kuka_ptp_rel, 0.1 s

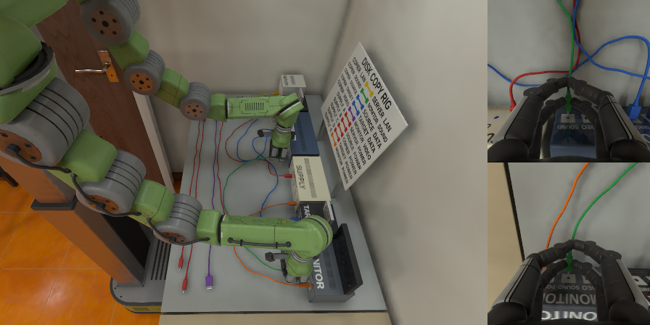R joints 7 24 5 68 138 123 36, 560 -260 848, -3 0 -100, -7 100 0, 0, tips 19 3 143, 18 12 145, -18 10 146, -18 -9 146. L joints -1 14 27 53 139 121 49, 553 192 849, -6 0 -100, 1 100 0, 0, tips 19 3 146, 18 -6 147, -18 -10 146, -18 10 145. Torso joints 795. Base. Camera 397 -522 1677, 2 63 -77, 100 -1 2

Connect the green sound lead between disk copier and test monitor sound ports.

R: PTP_REL {A1 -0.04, A2 0.66, A3 -0.23, A4 -0.70, A5 0.25, A6 -0.42, A7 0.28}
L: PTP_REL {A1 -0.02, A2 0.76, A3 -0.50, A4 -0.55, A5 0.24, A6 -0.43, A7 0.27}
L: GRIP(0.1)
